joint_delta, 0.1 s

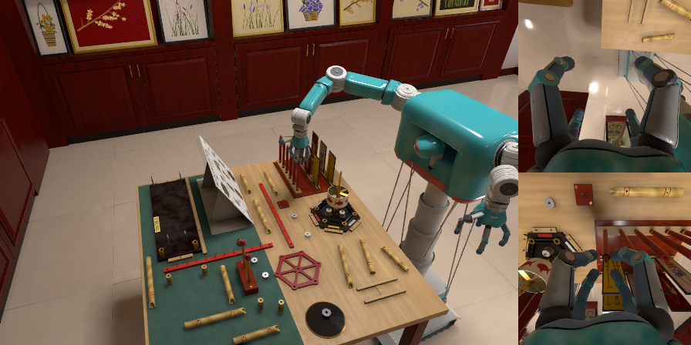R joints 83 69 -91 88 -80 73 -4, 503 -370 206, 0 0 -100, -78 -62 0, 30, tips 0 -22 123, 21 0 123, 0 21 123, -21 0 123. L joints 97 106 -85 128 -69 88 -7, 314 403 344, -1 -1 -100, 67 -74 0, 106, tips 0 60 123, 59 0 123, 0 -60 124, -60 0 123. Torso joints 527. Base. Camera 1228 865 1178, -31 -74 -59, -92 40 -2

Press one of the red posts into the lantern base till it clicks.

R478489495490488478497500t500500500i500500500m500500500r500500500 L500500500499500500499501t500500500i500500500r500500500 B500500500
